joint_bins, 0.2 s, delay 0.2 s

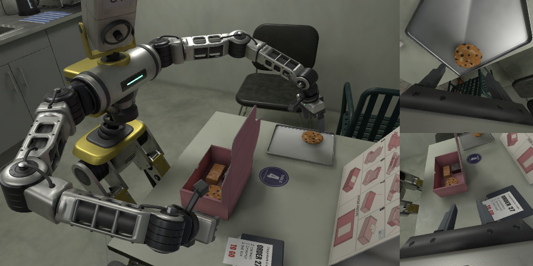R joints 91 56 -100 73 -38 76 -89, 497 -241 930, -7 74 -67, 100 10 0, 45. L joints 92 43 -113 56 -93 65 -116, 598 428 835, 20 23 -95, -74 67 0, 92. Torso joints 358. Base. Camera 762 -648 1521, -44 69 -58, 86 51 -6

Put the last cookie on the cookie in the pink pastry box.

128 128 128 128 128 128 128 104 127 127 128 126 128 128 127 214 128 128 128 128
